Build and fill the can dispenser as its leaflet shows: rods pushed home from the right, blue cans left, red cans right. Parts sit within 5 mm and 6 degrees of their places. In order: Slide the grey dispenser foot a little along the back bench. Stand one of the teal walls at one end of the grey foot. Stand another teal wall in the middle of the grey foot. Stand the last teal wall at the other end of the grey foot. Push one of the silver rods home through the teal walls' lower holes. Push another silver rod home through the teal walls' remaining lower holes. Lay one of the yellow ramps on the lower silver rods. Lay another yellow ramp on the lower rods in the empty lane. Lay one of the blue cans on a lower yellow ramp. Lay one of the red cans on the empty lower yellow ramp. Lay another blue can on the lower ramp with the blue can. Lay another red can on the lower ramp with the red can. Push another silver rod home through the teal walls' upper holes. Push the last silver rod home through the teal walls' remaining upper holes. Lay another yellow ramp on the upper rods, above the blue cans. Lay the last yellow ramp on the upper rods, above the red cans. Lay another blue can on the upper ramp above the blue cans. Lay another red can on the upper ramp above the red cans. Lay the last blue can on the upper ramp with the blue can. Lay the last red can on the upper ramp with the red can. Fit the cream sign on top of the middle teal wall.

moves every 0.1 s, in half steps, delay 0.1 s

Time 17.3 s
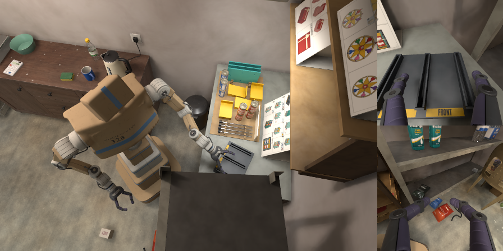C564 R398878294562552441434494425040t500471646i500528647e304823353 L558854356571557460451500413126t500575646i500426647e486827440

L527528478
L527528478
L523524480500500500500
L521518486
L517514488
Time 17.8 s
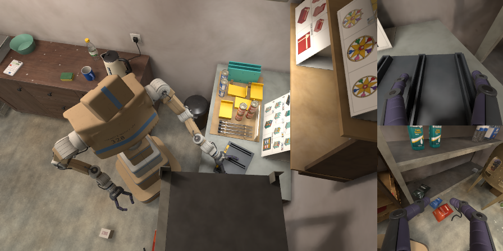C564 R398878294562552441434494425040t500471646i500528647e304823353 L565861351571557460451500413126t500575646i500426647e487826432

L515510492
L508506497
hold
hold
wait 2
L502496501
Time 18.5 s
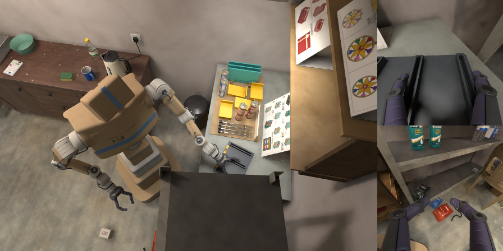C564 R398878294562552441434494425040t500471646i500528647e304823353 L568864349571557460451500413126t500575646i500426647e488825428

hold
hold
hold
Lt500488500i500512500
hold
Lt500489499i500511499
